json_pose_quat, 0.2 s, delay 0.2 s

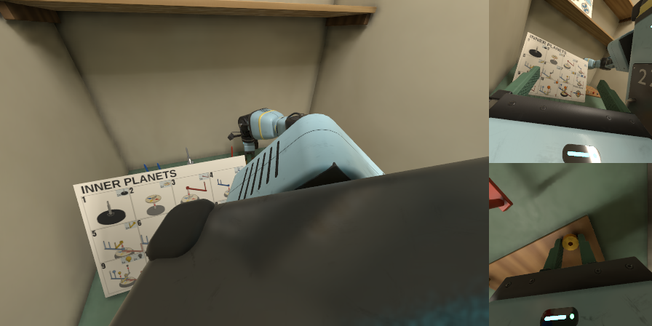R 228 -805 26, -2 0 -100, 24 -97 -1, 29. L 289 -2 181, 15 -94 29, -98 -10 18, 110. Base. Head -80 37. Camera 118 -86 551, 14 -79 -60, -98 -18 0
{"right": {"position": [0.228, -0.805, 0.026], "rotation": [0.001, -0.992, -0.123, 0.011], "gripper": 0.029}, "left": {"position": [0.289, -0.002, 0.181], "rotation": [0.575, 0.487, -0.342, 0.562], "gripper": 0.110}, "base": [0.000, 0.000, 0.000], "head": [-1.390, 0.637]}

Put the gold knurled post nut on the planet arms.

{"right": {"position": [0.229, -0.805, 0.046], "gripper": 0.000}, "left": {"position": [0.290, -0.002, 0.181]}}
